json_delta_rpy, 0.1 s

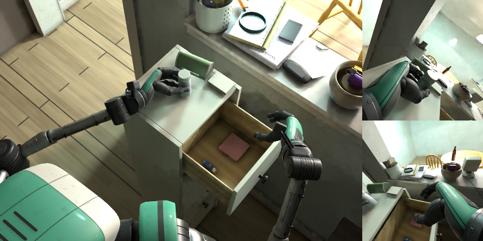R 322 -499 276, 50 51 -70, 71 -71 -1, 52, tips 15 13 124, 23 80 125, 6 80 126, -10 40 66, -21 39 59. L 500 -295 247, 0 -96 -27, -100 1 0, 28, tips 16 -25 124, 21 -67 125, 4 -68 125, -12 -67 121, -28 -64 109. Camera -207 -237 1274, 49 -3 -87, -7 -100 0

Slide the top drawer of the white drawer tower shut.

{"right": {"position": {"x": -13.2, "y": -14.6, "z": -12.5}, "rotation": {"roll": 2.5, "pitch": -2.3, "yaw": 0.0}}, "left": {"position": {"x": 0.1, "y": 0.2, "z": 0.0}, "grip": 0.13}}
